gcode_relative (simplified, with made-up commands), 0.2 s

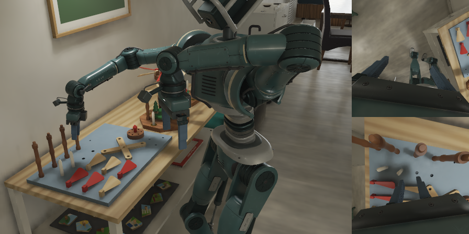R 554 -347 912, 13 -5 -99, -38 -93 0, 31. L 329 257 1158, 0 0 -100, 0 -100 0, 110. Base. Camera 625 1063 1613, -32 -85 -42, -93 36 -3

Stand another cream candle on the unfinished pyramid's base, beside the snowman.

M100 (base) 19.8 19.2 -0.1
